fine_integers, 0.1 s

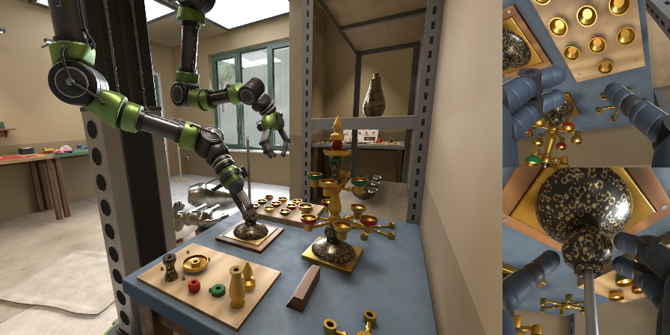R 397 2 72, 26 33 -91, -76 65 1, 46, tips 0 -32 145, 12 32 147, -12 30 146. L 389 219 216, 23 -15 -96, 45 89 -4, 33, tips 0 25 144, 12 -26 146, -12 -26 146. Base. Camera 748 -556 333, -51 84 -19, 86 51 -3
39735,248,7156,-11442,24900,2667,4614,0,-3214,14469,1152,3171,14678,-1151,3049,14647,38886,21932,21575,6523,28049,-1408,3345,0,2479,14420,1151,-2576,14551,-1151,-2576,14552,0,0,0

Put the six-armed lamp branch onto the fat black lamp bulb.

39305,-772,10250,-11313,25054,2618,5084,0,-3503,14517,1152,3420,14680,-1152,3348,14644,45801,21694,20585,5788,27741,-1733,2977,0,2614,14542,1152,-2631,14640,-1152,-2632,14640,-5,-5,-1
